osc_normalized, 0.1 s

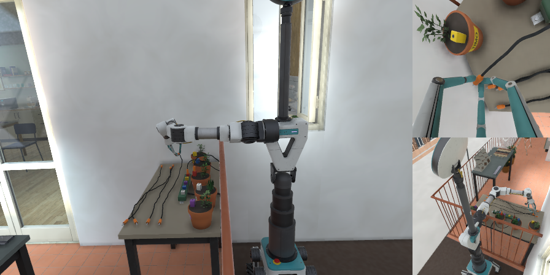R -442 -705 125, -47 21 -86, 44 -79 -43, 6, tips 0 -20 197, 3 2 200, -4 2 200. Base. Camera 1339 -369 746, -96 -6 -27, -4 100 -6

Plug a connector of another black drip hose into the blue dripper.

[0.030, 0.033, 0.040, 0.092, -0.038, 0.062, 0.46, 0.000, 0.000, 0.000, 0.000, 0.000, 0.000, 0.000, 0.000, 0.000, 0.000, 0.000, 0.000]
